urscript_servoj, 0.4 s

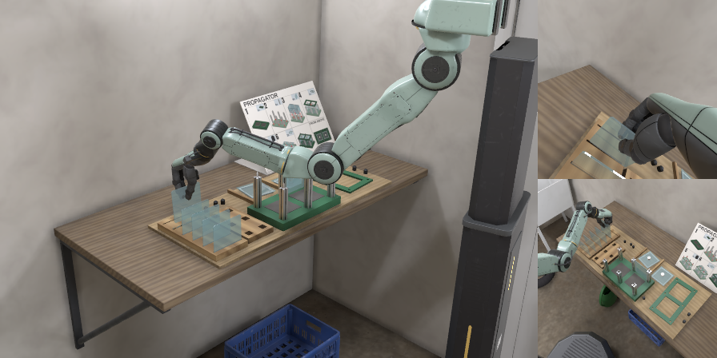R joints -13 36 69 -17 -72 29, 798 130 1000, 1 1 -100, 97 -26 1, 0, tips 20 47 148, 31 65 150, 8 64 149, -13 49 73. Torso joints 770. Base. Camera -383 1640 1913, 46 -79 -41, -86 -50 0
servoj([-0.2335, 0.6263, 1.2045, -0.3016, -1.2498, 0.5081])
rq_move(255)
set_thumb([0.020, 0.047, 0.148])
set_index([0.031, 0.065, 0.150])
set_middle([0.008, 0.064, 0.149])
set_ring([-0.013, 0.049, 0.073])
set_torso([0.770])
set_base([0.000, 0.000, 0.0000])

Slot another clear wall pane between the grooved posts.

servoj([-0.1435, 0.5408, 1.5230, -0.2440, -1.4478, 0.3589])
rq_move(254)
set_thumb([0.021, 0.060, 0.144])
set_index([0.029, 0.058, 0.147])
set_middle([0.008, 0.057, 0.146])
set_ring([-0.013, 0.050, 0.068])
